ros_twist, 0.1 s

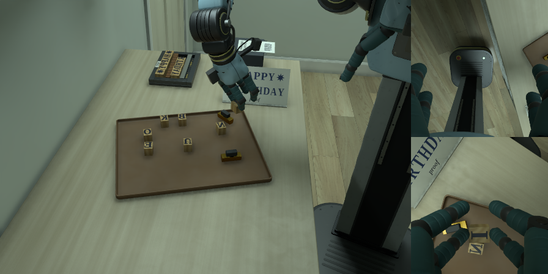R 221 -392 97, -34 24 -91, 58 81 0, 20, tips 19 -18 131, 19 18 131, -19 19 132, -19 -20 132. L 405 -80 326, 0 0 -100, 0 -100 0, 112, tips 19 66 131, 19 -66 131, -19 -66 131, -19 66 131. Base. Camera 1010 -82 629, -70 -37 -61, -47 88 1

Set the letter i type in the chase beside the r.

right_twist: {linear: {x: -0.151, y: -0.199, z: 0.057}, angular: {x: -0.01, y: 0.00, z: -1.54}}
right_gripper: {position: 0.021}
right_thumb: {thumb_x: 0.000, thumb_y: 0.000, thumb_z: 0.000}
right_index: {index_x: 0.000, index_y: 0.000, index_z: 0.000}
right_middle: {middle_x: 0.000, middle_y: 0.000, middle_z: 0.000}
right_ring: {ring_x: 0.000, ring_y: 0.012, ring_z: -0.003}
left_twist: {linear: {x: 0.000, y: 0.000, z: 0.000}, angular: {x: 0.00, y: 0.00, z: 0.00}}
left_gripper: {position: 0.112}
left_thumb: {thumb_x: 0.000, thumb_y: 0.000, thumb_z: 0.000}
left_index: {index_x: 0.000, index_y: 0.000, index_z: 0.000}
left_middle: {middle_x: 0.000, middle_y: 0.000, middle_z: 0.000}
left_ring: {ring_x: 0.000, ring_y: 0.000, ring_z: 0.000}
cmd_vel: {linear: {x: 0.000, y: 0.000}, angular: {z: 0.00}}
